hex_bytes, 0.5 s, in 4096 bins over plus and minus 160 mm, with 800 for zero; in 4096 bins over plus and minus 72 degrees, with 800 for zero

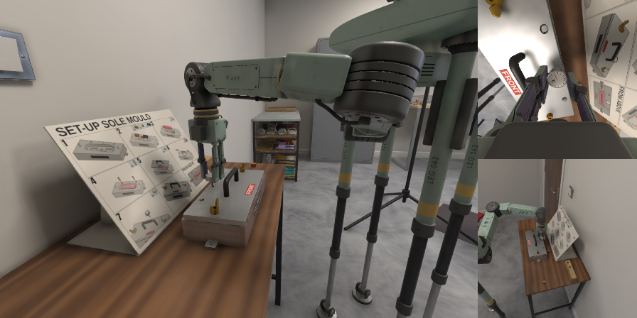R -85 205 549, 0 100 0, -87 0 49, 34. Base. Camera 1109, -1 29 96, 100 4 0

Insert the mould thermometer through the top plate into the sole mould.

8037FF89B800800800FFF800800800
